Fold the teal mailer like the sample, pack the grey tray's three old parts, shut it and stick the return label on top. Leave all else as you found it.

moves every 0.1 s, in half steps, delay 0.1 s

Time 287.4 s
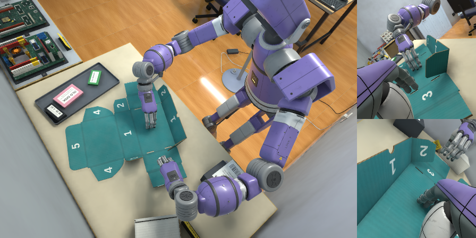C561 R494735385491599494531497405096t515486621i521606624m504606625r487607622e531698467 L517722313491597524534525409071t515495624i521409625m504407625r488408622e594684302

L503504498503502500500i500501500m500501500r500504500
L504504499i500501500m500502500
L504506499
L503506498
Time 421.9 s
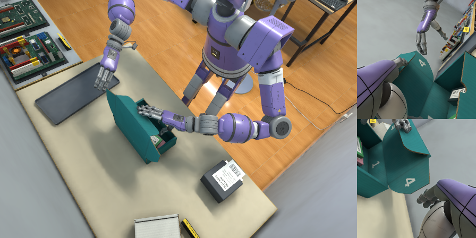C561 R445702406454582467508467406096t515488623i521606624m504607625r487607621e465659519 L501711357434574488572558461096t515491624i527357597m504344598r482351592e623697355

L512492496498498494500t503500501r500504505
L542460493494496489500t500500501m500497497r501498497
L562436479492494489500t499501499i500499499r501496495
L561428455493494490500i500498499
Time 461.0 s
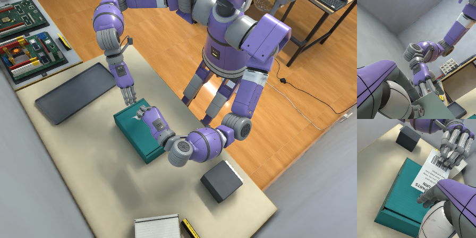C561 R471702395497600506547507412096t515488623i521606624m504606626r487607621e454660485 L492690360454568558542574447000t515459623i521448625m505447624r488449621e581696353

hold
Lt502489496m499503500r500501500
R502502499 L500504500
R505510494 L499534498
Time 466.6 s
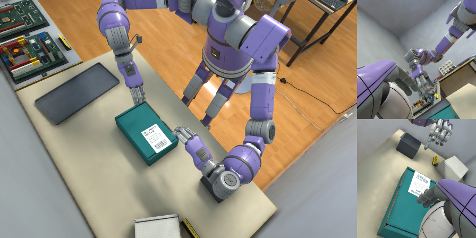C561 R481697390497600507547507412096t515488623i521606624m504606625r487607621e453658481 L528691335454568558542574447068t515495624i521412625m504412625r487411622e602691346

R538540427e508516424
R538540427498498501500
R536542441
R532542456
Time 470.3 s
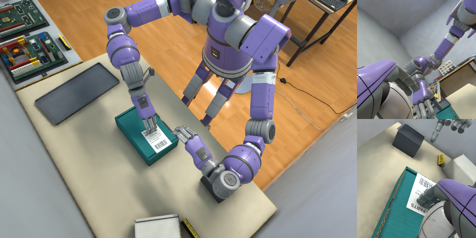C561 R493716370497600506548506413096t515488623i521606624m504606625r487607621e458668458 L528691335454568558542574447068t515495624i521412625m504412625r487411622e602691346

R475506526
R473506528m500495502
R473506528
R474506529m500493502e492490529
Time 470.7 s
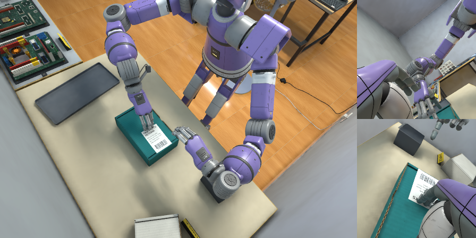C561 R489716374497600505548506413096t515488623i521606624m504611624r487607621e457668463 L528691335454567558542574447068t515495624i521412625m504412625r487411622e602691346

R474506529
R475506526m499492502
R483506518m499491502
Rm499491502
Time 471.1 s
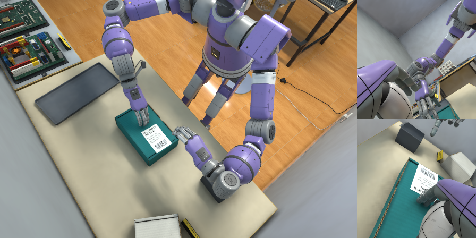C561 R484716379497600504548505413096t515488623i521606624m505610625r487607621e456667469 L528691335454567558542574447068t515495624i521412625m504412625r487411622e602691346

R496506505m499491502
Rm500490502
R498504504
R508494497
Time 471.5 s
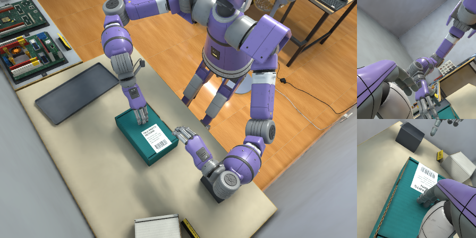C561 R483716380497600504548505413096t515488623i521606624m504608625r487607621e456667470 L528691335454567558542574447068t515495624i521412625m504412625r487411622e602691346

R519484486m500492501
R533484468m500498500
R536494458m500505499
R528508467m500507499
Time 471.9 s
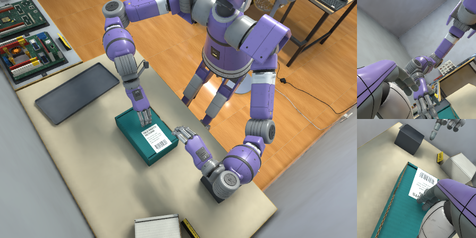C561 R488713376497600506548507413096t515488623i521606624m504600626r487607621e456666465 L528691335454568558542574447068t515495624i521412625m504412625r487411622e602691346

R514516485
R505520496
R500518500
R498518501
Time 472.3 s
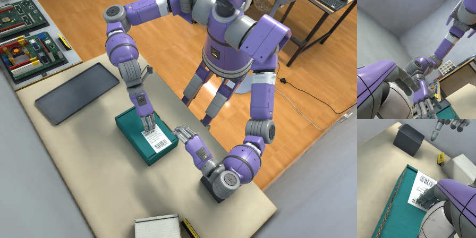C561 R491716372497600505548506413096t515488623i521606624m504605625r487607621e458668460 L528691335454568558542574447068t515495624i521412625m504412625r487411622e602691346

R500516500m500502500
R505512496
R508510491m500504501
R514508485
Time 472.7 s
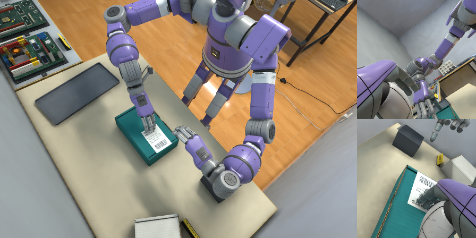C561 R491716371497600504548505412096t515488623i521606624m504602625r487607621e458669460 L528691335454568558542574447068t515495624i521412625m504412625r487411622e602691346

R517510482m500508501
R517510482m500508500
R517510482m500508500
R516510481m501508499
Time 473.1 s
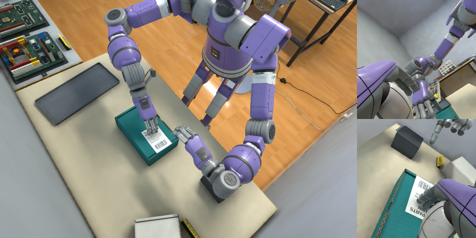C561 R494716368497600504548505412096t515488623i521606624m503604626r487607621e459669456 L528691335454568558542574447068t515495624i521412625m504412625r487411622e602691346

R517510480
R517510482e508496474
R515510484
R510512490
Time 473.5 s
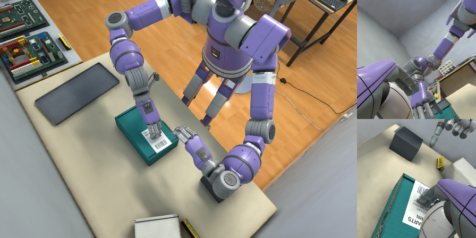C561 R498716363497600504548505412096t515488623i521606624m504608625r487607621e460669451 L528691335454568558542574447068t515495624i521412625m504412625r487411622e602691346

R505514496
hold
Rm501502501
hold
Rm501501501
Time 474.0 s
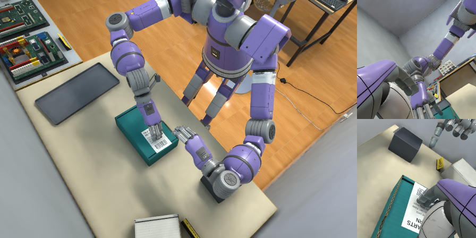C561 R499716362497600503548504412096t515488623i521606624m504608625r487607621e461669450 L528691335454568558542574447068t515495624i521412625m504412625r487411622e602691346

R501514502
R505512496m501501501
R510510490
R514510485m501502501
R517510482m501503500
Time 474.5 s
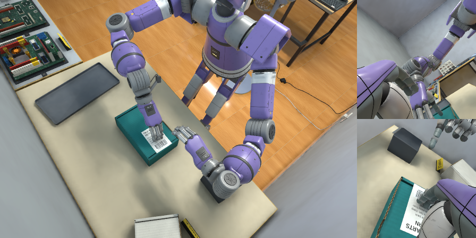C561 R500716361497600504548504412096t515488623i521606624m504605626r487607621e461669449 L528691335454568558542574447068t515495624i521412625m504412625r487411622e602691346

R517512482m501504500
R517512482
R517512482m501508499
R515512484m501510499
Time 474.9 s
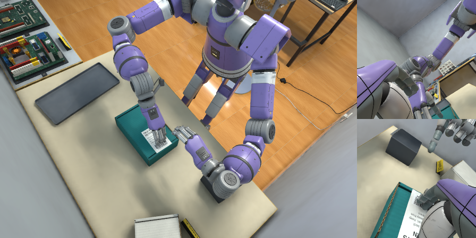C561 R503715357497600504548505412096t515488623i521606624m504601626r487607621e464669444 L528691336454568558542574447068t515495624i521412625m504412625r487411622e602691346

R512514489m501511499
Rm501511499
R501506502m500512498
R500492503m500512498
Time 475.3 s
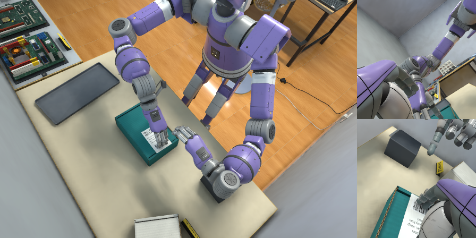C561 R504715355497600504548505412096t515488623i521606624m504603626r487607621e465669442 L528691336454568558542574447068t515495624i521412625m504412625r487411622e602691346

R496470508m500509499
R488450517m500499500
R471452544m500494501e473470540
R456464568m500493501e463476568
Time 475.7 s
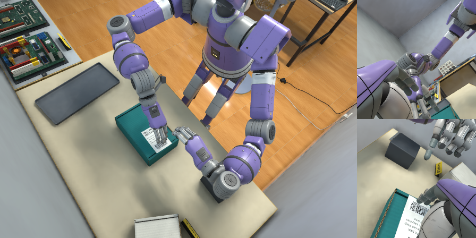C561 R503708358497600506548506413096t515488623i521606624m504613624r487607621e463666443 L528691335454567558542574447068t515495624i521412625m504412625r487411622e602691346

R449470578e464482582
R448470581
R450468580m500499500
R448470581
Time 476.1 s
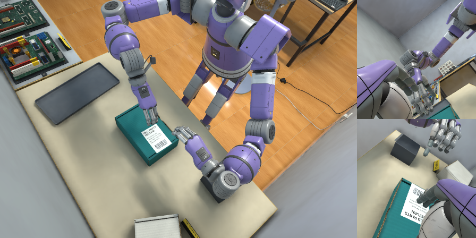C561 R492701375497600506548506413096t515488623i521606624m504607625r487607621e456662459 L528691335454567558542574447068t515495624i521412625m504412625r487411622e602691346

R450470580
R450470580
R449470578
R447470579e502474586
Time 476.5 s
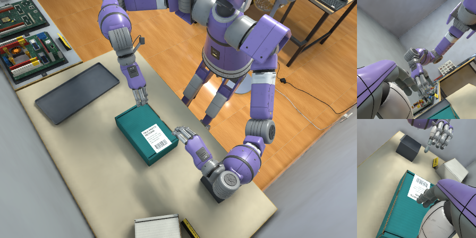C561 R481695392497600506548507413096t515488623i521606624m504607625r487607621e453659478 L528691335454567558542574447068t515495624i521412625m504412625r487411622e602691346

R450470580
R453472575
R470482547
R491494514
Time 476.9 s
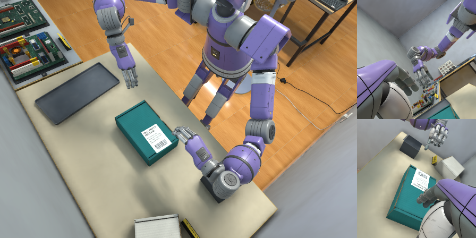C561 R471688408497600505548506413096t515488623i521606624m504607625r487607621e455654496 L528691335454567558542574447068t515495624i521412625m504412625r487411622e602691346

hold
hold
hold
hold
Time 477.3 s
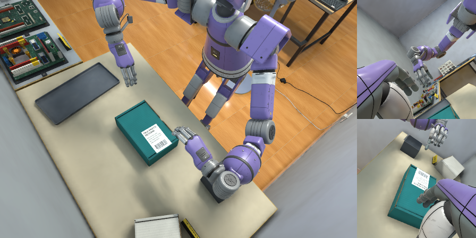C561 R471688409497600506548507413096t515488623i521606624m504607625r487607621e455653498 L528691335454567558542574447068t515495624i521412625m504412625r487411622e602691346

hold
hold
hold
hold
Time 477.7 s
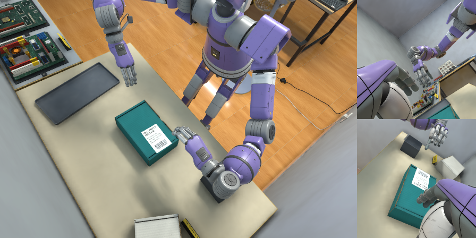C561 R471688409497600506548507413096t515488623i521606624m504607625r487607621e455653497 L528691335454567558542574447068t515495624i521412625m504412625r487411622e602691346

hold
hold
hold
hold
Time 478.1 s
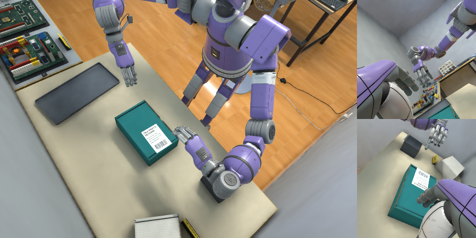C561 R471688409497600506548507413096t515488623i521606624m504607625r487607621e455653497 L528691335454567558542574447068t515495624i521412625m504412625r487411622e602691346

done
